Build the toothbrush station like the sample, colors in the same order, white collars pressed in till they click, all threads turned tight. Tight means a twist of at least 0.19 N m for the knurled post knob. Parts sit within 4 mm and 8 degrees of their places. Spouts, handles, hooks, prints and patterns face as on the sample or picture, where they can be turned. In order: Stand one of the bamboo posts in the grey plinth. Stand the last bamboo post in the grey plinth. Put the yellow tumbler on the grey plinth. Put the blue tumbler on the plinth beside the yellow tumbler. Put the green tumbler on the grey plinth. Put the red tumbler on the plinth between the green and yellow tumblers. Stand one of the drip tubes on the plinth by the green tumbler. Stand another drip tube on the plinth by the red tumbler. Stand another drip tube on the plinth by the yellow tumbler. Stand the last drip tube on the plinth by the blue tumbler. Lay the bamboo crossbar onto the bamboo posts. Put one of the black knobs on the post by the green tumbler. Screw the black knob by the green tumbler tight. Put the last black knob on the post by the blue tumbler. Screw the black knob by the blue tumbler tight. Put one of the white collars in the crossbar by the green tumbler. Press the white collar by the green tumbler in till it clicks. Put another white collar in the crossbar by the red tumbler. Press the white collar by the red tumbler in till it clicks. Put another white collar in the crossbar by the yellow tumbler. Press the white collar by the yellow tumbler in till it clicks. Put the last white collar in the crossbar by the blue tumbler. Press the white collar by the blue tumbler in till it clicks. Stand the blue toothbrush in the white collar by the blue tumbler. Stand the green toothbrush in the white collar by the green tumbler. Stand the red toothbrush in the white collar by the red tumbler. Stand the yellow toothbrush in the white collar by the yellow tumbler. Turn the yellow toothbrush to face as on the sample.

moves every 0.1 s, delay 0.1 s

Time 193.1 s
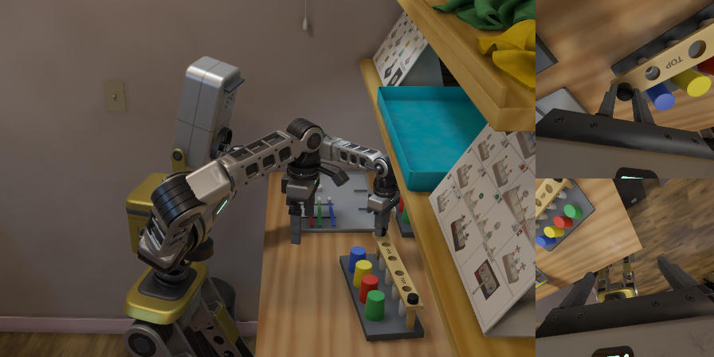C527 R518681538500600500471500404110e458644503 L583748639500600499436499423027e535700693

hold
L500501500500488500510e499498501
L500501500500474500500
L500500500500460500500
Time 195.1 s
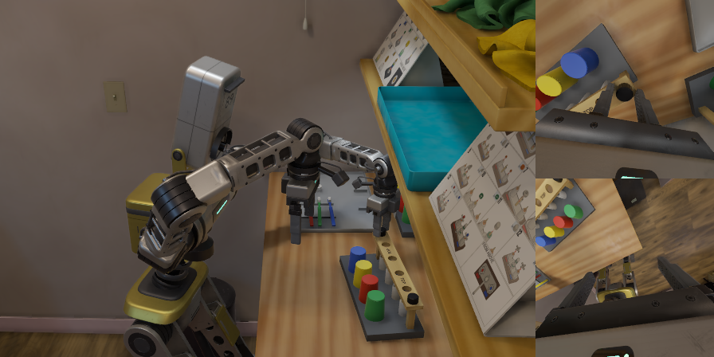C527 R518681538500600500471500404110e458644503 L583748639500600500550500587037e535700692

L500500500500446500500
L500500500500446500500e499497500
L500500500500446500500
L500500500500446500500
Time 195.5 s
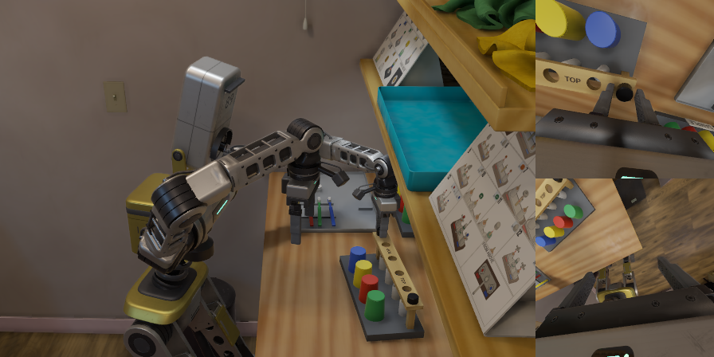C527 R518681538500600500471500404110e458645503 L583748639500600500473500596037e535699692

L500500500499446501500
L500500500499446501500
L500500500500447501500
L500500500501452500500
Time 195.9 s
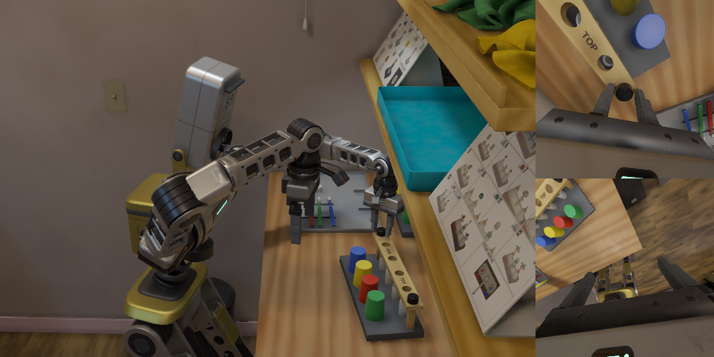C527 R518681538500600500471500404110e458645503 L583748639499600499413500549037e535700693

L500500500500460500500
L500500500500477500500
L500500500500492500500
hold
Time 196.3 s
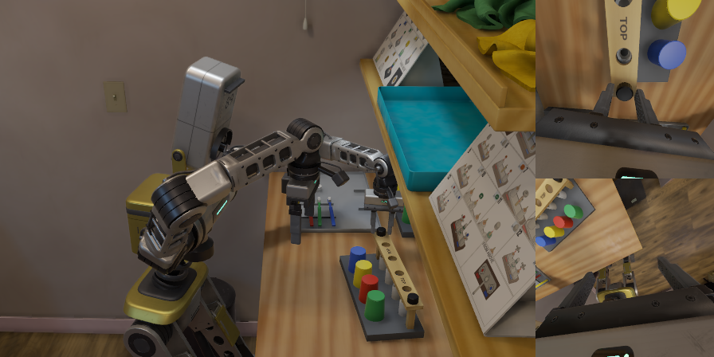C527 R518681538500600500471500404110e458645503 L583748639500600499401500514037e535700693

hold
L499500500500512500487
L499500500500526500500
L500500500500540500500e500498500
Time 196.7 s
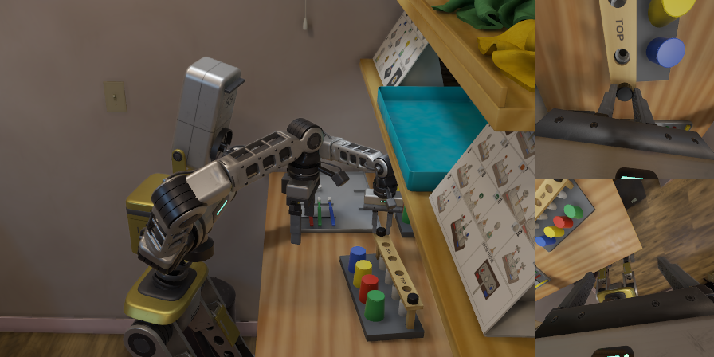C527 R518681538500600500471500404110e458645503 L583748639500600499405500531027e534700693

L500500500500549500500
L500500500500553500497
L500500500500554500500
L500500500500554500500
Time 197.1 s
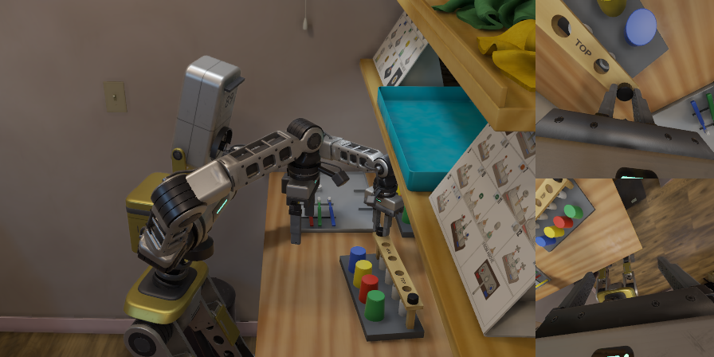C527 R518681538500600500471500404110e458644503 L583748639499600500451500587027e535700692

L500501500500554499500
L500501500500554499500
Re500501500 L500500500500555500500e500497501
L500501500500555500500
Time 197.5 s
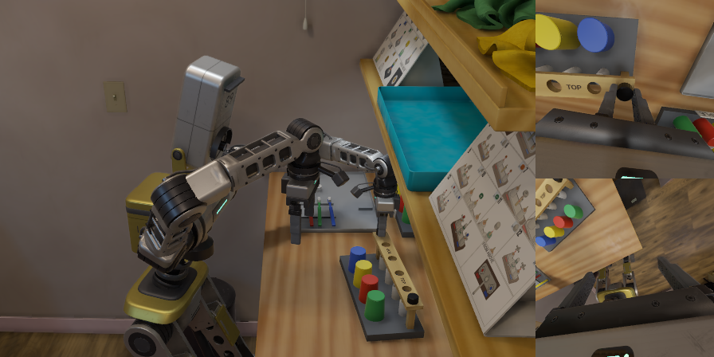C527 R518681538500600500471500404110e458644503 L583748639500600500528500596027e535700692

L500501500500554500500
L500501500500554500500
L500501500500554500500
L500501500499554500500
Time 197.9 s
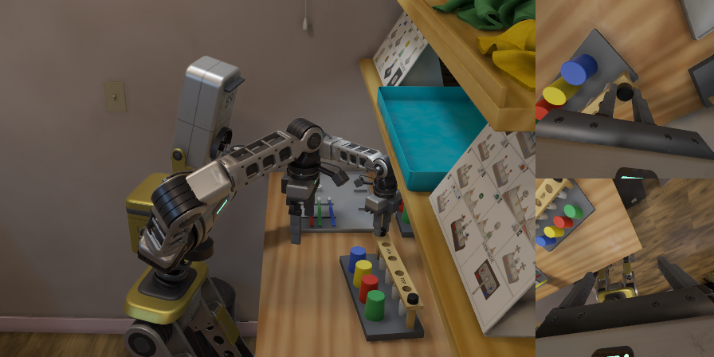C527 R518681538500600500471500404110e458644503 L583748639500600500588500547027e535700692

L500501500499555500500
L500501500500555500500
L500501500500554500500
Re500500501 L500501500500554500500e499497501
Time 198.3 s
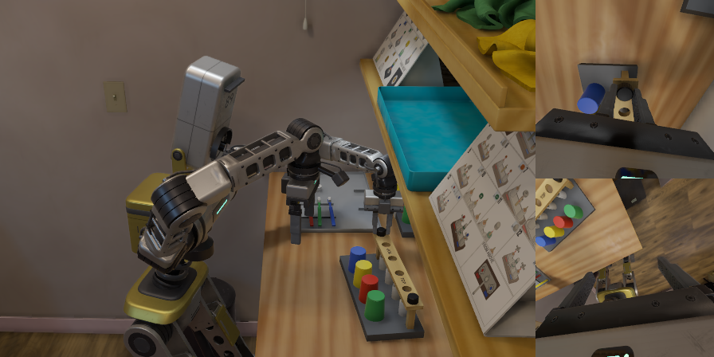C527 R518681538500600500471500404110e458644503 L583748639501600500595499470027e535700693

L500501500500554500500
L500501500500554500500
L500501500500554500500
L500501500500555500500
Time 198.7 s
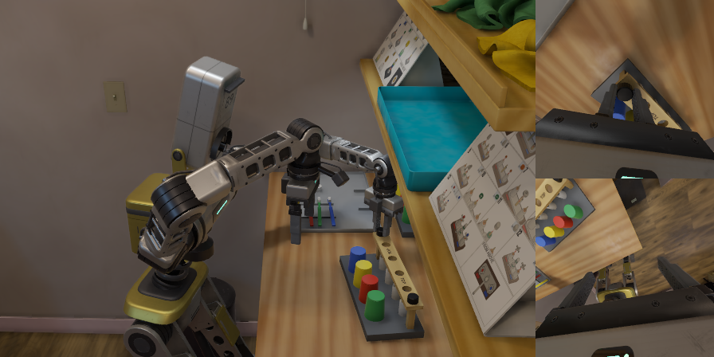C527 R518681538500600500471500404110e458644503 L583748639501600499545499411027e534700693

L500501500500555500500
L500501500500554500500
L499501500500553500500
L499501500500548500500
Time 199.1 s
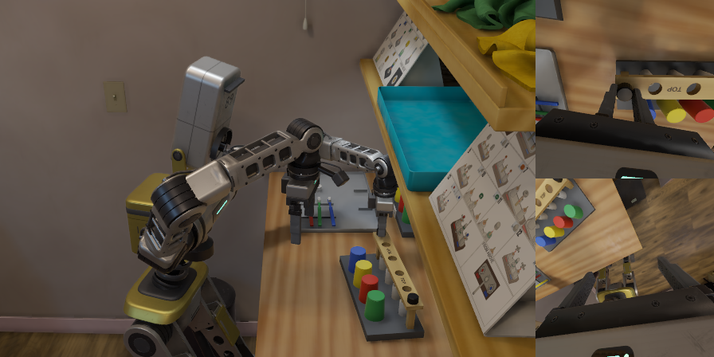C527 R518681538500600500471500404110e458644503 L583748639500600499469499405027e534700693

L500501500500539500500
L500501500500523500500
L500501500500509500500
hold
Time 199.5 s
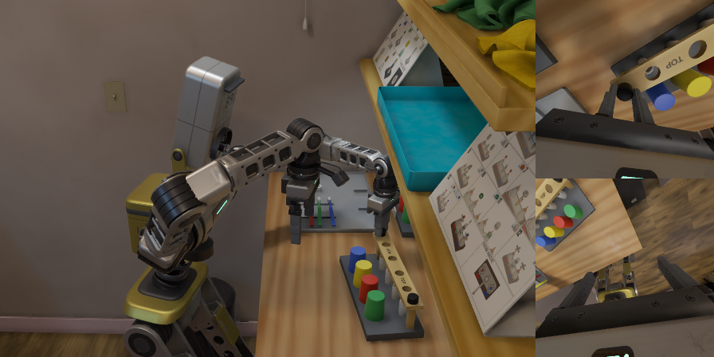C527 R518681538500600500471500404110e458644503 L583748639500600499436499423027e534701693

hold
L500501500500487500510e501497500
L500501500500473500500
L500501500500460500500
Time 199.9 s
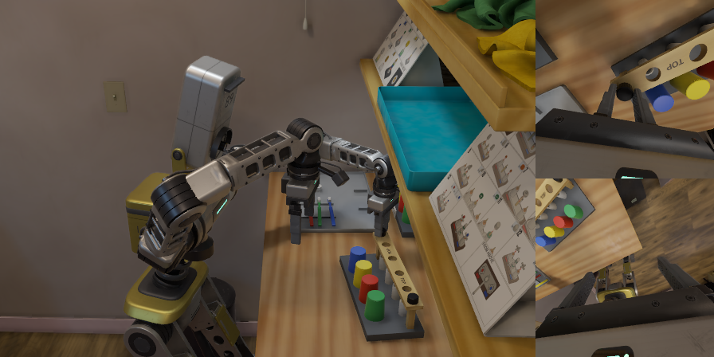C527 R518681538500600500471500404110e458644503 L583748639500600499451499413037e534700693

L500500500500451501500
L500499500500447501500
L500499500500446500500
Re500501500 L500500500500446500500e499497501
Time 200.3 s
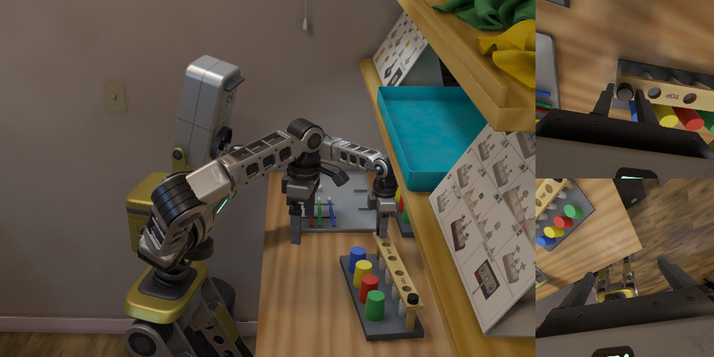C527 R518681538500600500471500404110e458644503 L583748639500600499523499403037e535700693

L500500500500446500500
L501499500500445500500
L500500499499445500500
L500500500499446500500
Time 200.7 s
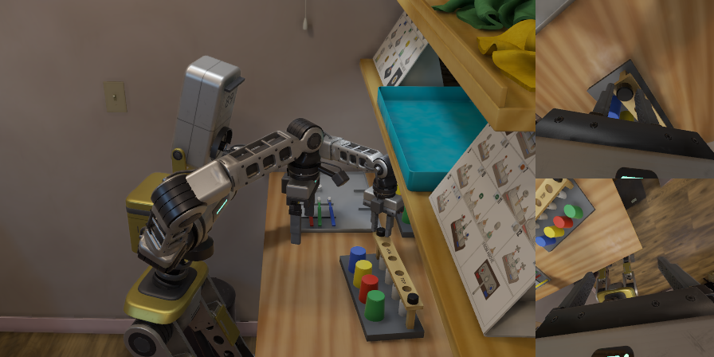C527 R518681538500600500471500404110e458644503 L583748639501600499586499448037e534700693

L500500500500446501500
L500500500500446501500
L500500500500446500500
Re500501500 L500500501500446500500e500497501
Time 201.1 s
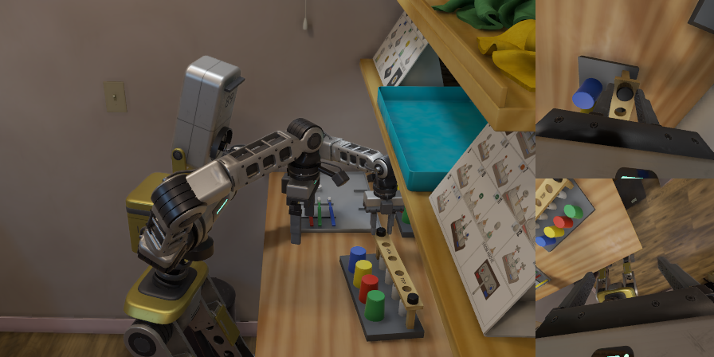C527 R518681538500600500471500404110e458644503 L583748639500600499597500525037e535700693

L500500500500446501500
L500500500500445501500
L500500499500445500500
L500500500500446500500
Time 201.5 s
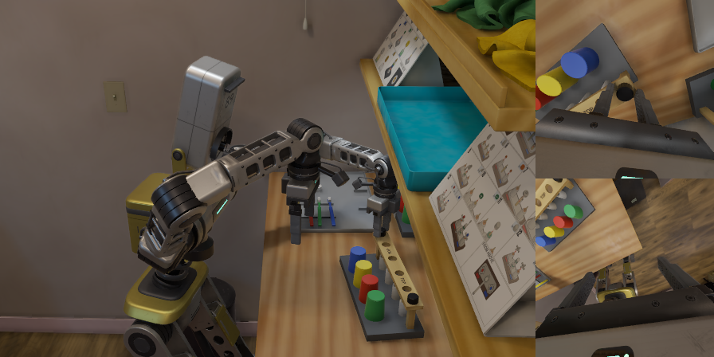C527 R518681538500600500471500404110e458644503 L583748639500600500550500587037e535700692

L499500500500446500500
L500500501500446501500
L500500500500446501500
Re500500501 L500500500500446501500e500497500
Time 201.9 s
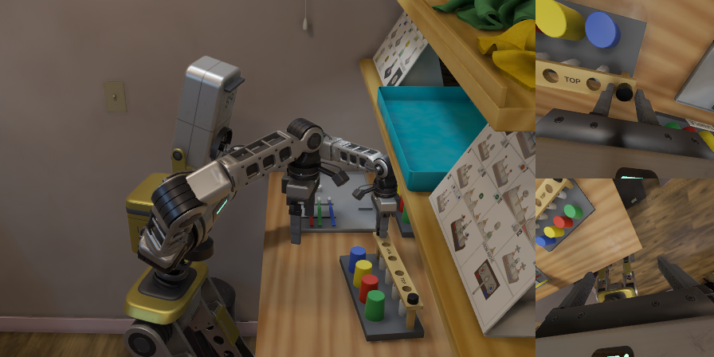C527 R518681538500600500471500404110e458644503 L583748639499600499474500596037e535700692

L500500500500446500500
L500499500500445500500
L500500500500447500500
L500500500500452501500
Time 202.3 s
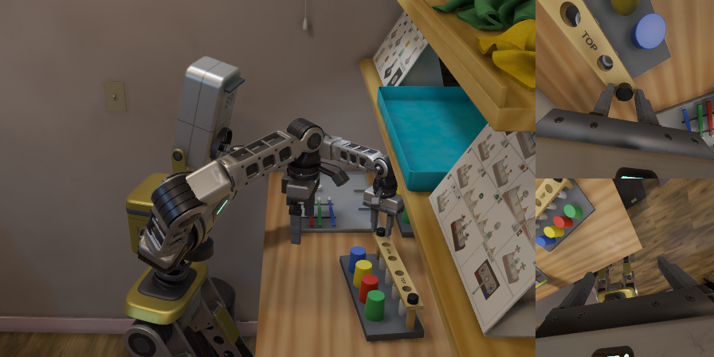C527 R518681538500600500471500404110e458644503 L583748639500600499413500549037e535700693

L500500500500461501500
L500500499500477500500
hold
L500500500500499500500
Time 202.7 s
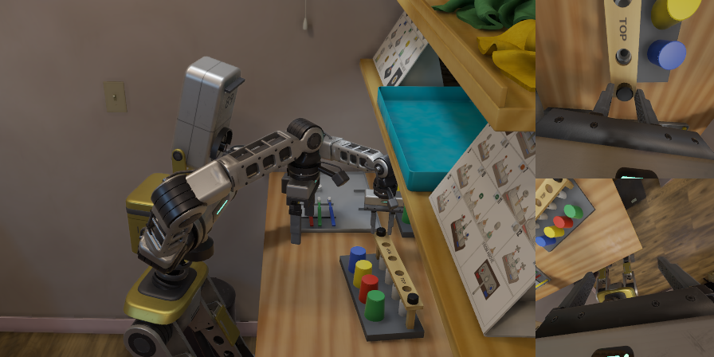C527 R518681538500600500471500404110e458644503 L583748639500600499401500514037e535700693

hold
L500500500500502500487
L500500500500512500500
L500500500500525500500
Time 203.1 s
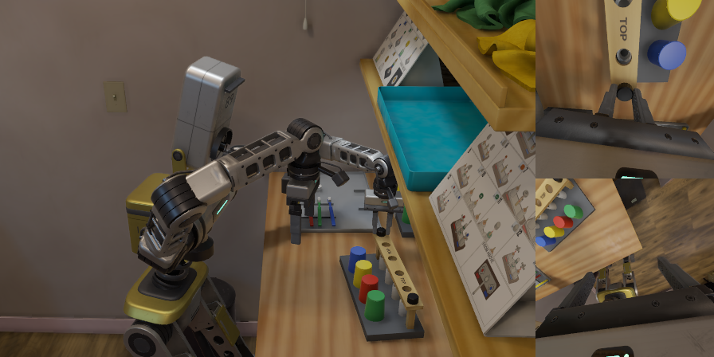C527 R518681538500600500471500404110e458644503 L583748639500600499402500521027e535700693

L500500500500539500500
L500500500500549500497
L500500500500553499497e500496499
L500500500500554499500
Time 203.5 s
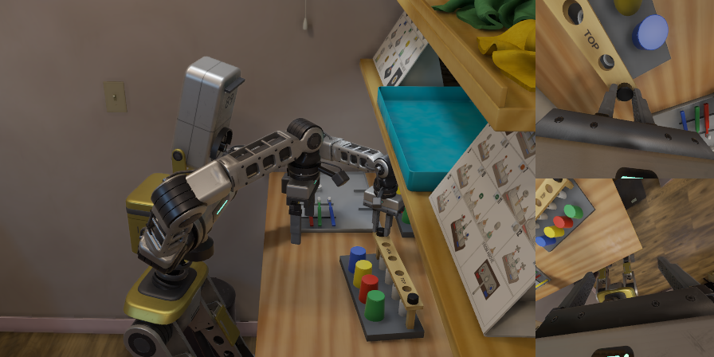C527 R518681538500600500471500404110e458644503 L583748639499600500435500576027e535700692

L500500500500554499500
L500501500500554500500
L500501500500554500500
L500501500500555500500
